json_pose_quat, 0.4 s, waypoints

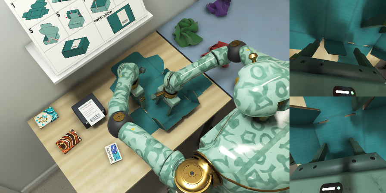R 429 26 17, 0 26 -97, 100 1 0, 70. L 540 106 47, -16 0 -99, -99 -3 16, 110. Base. Camera 26 423 1253, 37 -27 -89, -63 -78 -3
{"right": {"position": [0.429, 0.026, 0.017], "rotation": [0.092, -0.696, -0.706, -0.093], "gripper": 0.070}, "left": {"position": [0.540, 0.106, 0.047], "rotation": [0.055, 0.714, -0.696, -0.056], "gripper": 0.110}, "base": [0.000, 0.000, 0.000]}

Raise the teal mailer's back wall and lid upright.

{"right": {"position": [0.429, 0.026, 0.009], "rotation": [0.095, -0.695, -0.706, -0.095]}, "left": {"position": [0.522, 0.108, 0.062], "rotation": [0.054, 0.713, -0.697, -0.051]}, "base": [0.000, 0.000, -0.001]}
